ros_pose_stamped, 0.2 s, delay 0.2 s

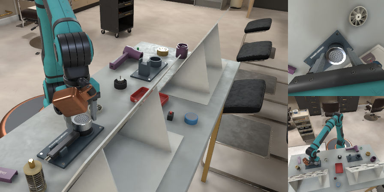R 441 -534 50, 0 0 -100, 68 73 0, 67. Camera 726 -1110 537, -14 83 -54, 98 19 4
pose: {position: {x: 0.4412, y: -0.5335, z: 0.0497}, orientation: {x: -0.368, y: -0.930, z: -0.001, w: 0.001}}
gripper: {position: 0.0668}

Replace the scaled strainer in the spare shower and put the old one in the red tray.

pose: {position: {x: 0.4415, y: -0.5337, z: 0.0503}, orientation: {x: -0.776, y: -0.631, z: 0.001, w: -0.001}}
